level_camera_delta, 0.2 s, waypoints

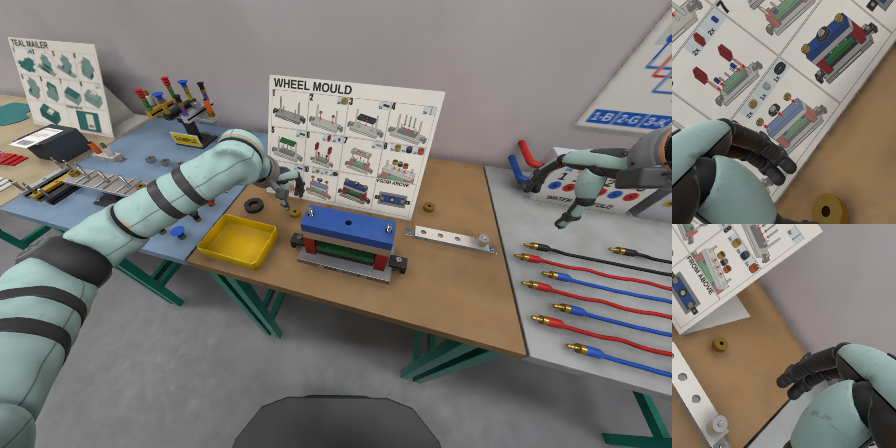R 334 251 254, 0 100 0, 2 0 100, 65, tips 13 1 104, 20 78 106, 5 78 106. L -111 394 413, 0 100 1, -44 1 -90, 40, tips 13 -13 105, 20 -66 105, 6 -66 105. Base. Head 1 39. Camera 1304, 0 77 64, 100 0 0

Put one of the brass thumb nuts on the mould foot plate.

R500500500500500500501t500499500i500501500m500500500 L501525499500500500501t500500500i500499500 B500500500 E501500
